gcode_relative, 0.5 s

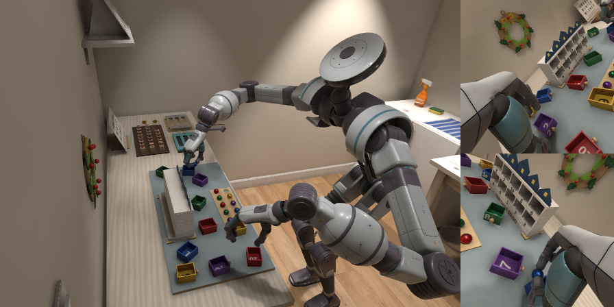R 698 -260 78, 1 1 -100, 86 50 1, 6, tips 24 38 133, 27 74 135, 9 56 79. L 653 328 154, 13 -8 -99, -86 49 -15, 58, tips 21 -19 153, 30 -97 155, 6 -97 154. Base. Camera 972 1013 909, -29 -81 -51, -95 31 5

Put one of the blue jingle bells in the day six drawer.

T1 G91 G1 X17.3 Y-24.2 Z-18.2 A0.1 B0.2 C0.2 S0.0
T2 G91 G1 X0.0 Y0.0 Z0.0 A0.0 B0.0 C0.0 S57.7
